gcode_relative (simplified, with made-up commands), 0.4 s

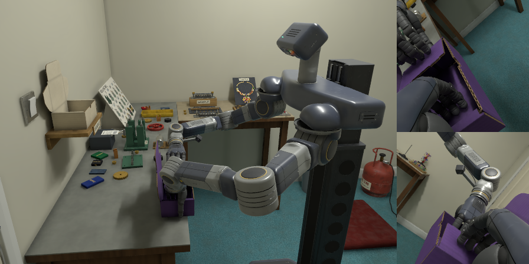R 464 -78 871, 0 60 -80, 0 80 60, 39, tips 15 20 124, 21 74 125, 4 74 125, -13 76 122, -28 77 109. L 473 70 818, 0 2 -100, 5 100 2, 51, tips 15 -14 125, 21 -81 125, 4 -79 125, -12 -79 121, -28 -82 109. Base. Camera 492 1001 1466, -8 -93 -36, -100 9 0

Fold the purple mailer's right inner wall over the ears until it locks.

T1 G91 G1 X2.6 Y8.3 Z-12.3 A-14.7 B0.2 C-0.1 S40.6
T2 G91 G1 X-0.1 Y0.3 Z0.0 A0.0 B0.0 C0.0 S49.8
T2 M100 (index) 0.0 1.3 0.7
T2 M100 (middle) 0.2 -1.0 -0.3
